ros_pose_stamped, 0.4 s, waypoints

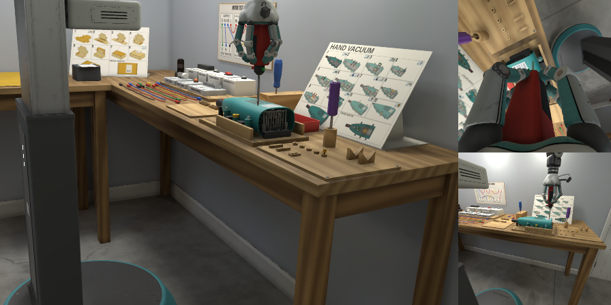R 404 -351 1082, 2 0 -100, -22 97 -1, 38, tips 0 -28 145, 22 -8 145, 16 21 145, -16 20 145, -28 -10 145. Base. Camera -278 -1449 1179, 47 84 -27, 88 -47 4
pose: {position: {x: 0.4042, y: -0.3514, z: 1.0823}, orientation: {x: -0.112, y: 0.994, z: -0.002, w: 0.012}}
gripper: {position: 0.0380}
thumb: {thumb_x: 0.0000, thumb_y: -0.0285, thumb_z: 0.1451}
index: {index_x: 0.0224, index_y: -0.0084, index_z: 0.1454}
middle: {middle_x: 0.0158, middle_y: 0.0215, middle_z: 0.1452}
ring: {ring_x: -0.0163, ring_y: 0.0201, ring_z: 0.1450}
little: {little_x: -0.0283, little_y: -0.0096, little_z: 0.1452}
base: {forward: 0.0000, left: 0.0000, turn_left: 0.000}

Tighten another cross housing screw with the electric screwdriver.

pose: {position: {x: 0.3850, y: -0.3365, z: 1.0639}, orientation: {x: -0.083, y: 0.997, z: -0.003, w: 0.009}}
gripper: {position: 0.0232}
thumb: {thumb_x: -0.0010, thumb_y: 0.0145, thumb_z: 0.1111}
index: {index_x: -0.0266, index_y: -0.0021, index_z: 0.0990}
middle: {middle_x: -0.0074, middle_y: -0.0170, middle_z: 0.1099}
ring: {ring_x: 0.0100, ring_y: -0.0202, ring_z: 0.1010}
little: {little_x: 0.0253, little_y: 0.0091, little_z: 0.0835}
base: {forward: -0.0001, left: -0.0001, turn_left: 0.000}
